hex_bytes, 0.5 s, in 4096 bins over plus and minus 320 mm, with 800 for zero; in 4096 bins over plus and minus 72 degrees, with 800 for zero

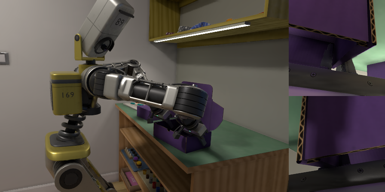R 279 368 899, 53 78 33, -54 1 84, 9. L 150 354 1101, 54 77 34, -54 0 84, 18. Base. Camera 400, 0 17 99, 100 -2 0

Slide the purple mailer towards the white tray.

7E383B7EA81C802824F0B7DB83D81981B7FC81FF1C800800800
